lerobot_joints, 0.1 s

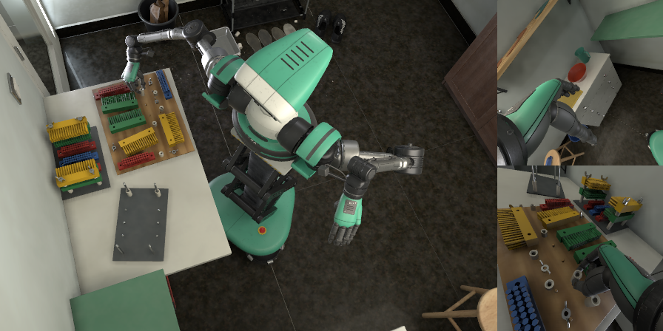R joints 117 124 -134 60 134 -72 -79, 110 -645 49, -5 34 -94, 99 15 0, 6, tips 15 31 124, 16 60 125, 6 44 73, -10 41 65, -21 39 59. L joints 92 129 -34 139 109 -98 44, 198 401 482, 1 0 -100, -87 -50 -1, 96, tips 15 12 123, 21 -106 124, 4 -106 125, -13 -107 122, -28 -104 102. Torso joints 333. Base. Camera 727 388 1766, -35 -22 -91, -65 75 7
{"right_j1.pos": 116.6, "right_j2.pos": 124.4, "right_j3.pos": -134.0, "right_j4.pos": 59.6, "right_j5.pos": 134.1, "right_j6.pos": -71.9, "right_j7.pos": -79.4, "right_grip.pos": 6, "right_thumb_x.pos": 14.6, "right_thumb_y.pos": 31.0, "right_thumb_z.pos": 124.3, "right_index_x.pos": 15.6, "right_index_y.pos": 59.6, "right_index_z.pos": 125.2, "right_middle_x.pos": 6.4, "right_middle_y.pos": 43.9, "right_middle_z.pos": 72.9, "right_ring_x.pos": -10.0, "right_ring_y.pos": 40.6, "right_ring_z.pos": 64.7, "right_little_x.pos": -21.4, "right_little_y.pos": 38.8, "right_little_z.pos": 58.6, "left_j1.pos": 92.5, "left_j2.pos": 129.4, "left_j3.pos": -33.7, "left_j4.pos": 139.4, "left_j5.pos": 108.8, "left_j6.pos": -97.6, "left_j7.pos": 44.2, "left_grip.pos": 100, "left_thumb_x.pos": 15.1, "left_thumb_y.pos": 12.0, "left_thumb_z.pos": 123.1, "left_index_x.pos": 21.1, "left_index_y.pos": -105.7, "left_index_z.pos": 124.2, "left_middle_x.pos": 4.0, "left_middle_y.pos": -106.2, "left_middle_z.pos": 125.3, "left_ring_x.pos": -12.5, "left_ring_y.pos": -106.9, "left_ring_z.pos": 121.5, "left_little_x.pos": -28.1, "left_little_y.pos": -104.4, "left_little_z.pos": 102.2, "t1.pos": 332.7, "forward.pos": 0.0, "left.pos": 0.0, "turn_left.pos": 0.0}

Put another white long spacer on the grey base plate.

{"right_j1.pos": 116.3, "right_j2.pos": 124.5, "right_j3.pos": -133.6, "right_j4.pos": 59.9, "right_j5.pos": 134.1, "right_j6.pos": -71.9, "right_j7.pos": -79.2, "right_grip.pos": 0, "right_thumb_x.pos": 16.6, "right_thumb_y.pos": 42.7, "right_thumb_z.pos": 120.4, "right_index_x.pos": 17.3, "right_index_y.pos": 49.9, "right_index_z.pos": 122.3, "right_middle_x.pos": 6.4, "right_middle_y.pos": 43.9, "right_middle_z.pos": 69.9, "right_ring_x.pos": -10.0, "right_ring_y.pos": 40.6, "right_ring_z.pos": 61.7, "right_little_x.pos": -20.4, "right_little_y.pos": 39.8, "right_little_z.pos": 55.6, "left_j1.pos": 92.5, "left_j2.pos": 129.4, "left_j3.pos": -33.7, "left_j4.pos": 139.4, "left_j5.pos": 108.8, "left_j6.pos": -97.6, "left_j7.pos": 44.2, "left_grip.pos": 100, "left_thumb_x.pos": 15.1, "left_thumb_y.pos": 12.0, "left_thumb_z.pos": 123.1, "left_index_x.pos": 21.1, "left_index_y.pos": -105.7, "left_index_z.pos": 124.2, "left_middle_x.pos": 4.0, "left_middle_y.pos": -106.2, "left_middle_z.pos": 125.3, "left_ring_x.pos": -12.5, "left_ring_y.pos": -106.9, "left_ring_z.pos": 121.5, "left_little_x.pos": -28.1, "left_little_y.pos": -104.4, "left_little_z.pos": 102.2, "t1.pos": 332.7, "forward.pos": 0.0, "left.pos": 0.1, "turn_left.pos": 0.0}
